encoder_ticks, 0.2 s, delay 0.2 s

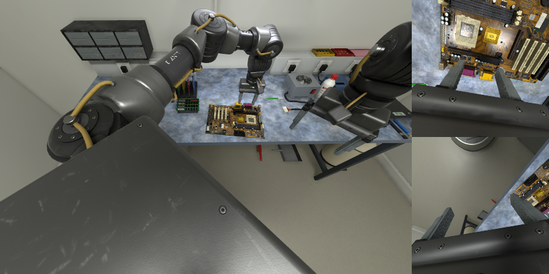R joints 143 -5 -132 105 -32 41 -159, 457 -18 1142, 0 0 -100, 0 100 0, 110. L joints 96 21 -112 58 -77 15 165, 651 285 953, 0 0 -100, -61 79 0, 61. Torso joints 766. Camera 102 50 1449, 40 39 -83, 70 -72 0
3677,1993,543,3244,1687,2512,240,110,3145,2291,779,2710,1175,2217,3930,61,766

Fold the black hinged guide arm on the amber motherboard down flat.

3678,1992,543,3243,1687,2513,240,110,3251,2316,714,2787,1171,2293,3965,110,765
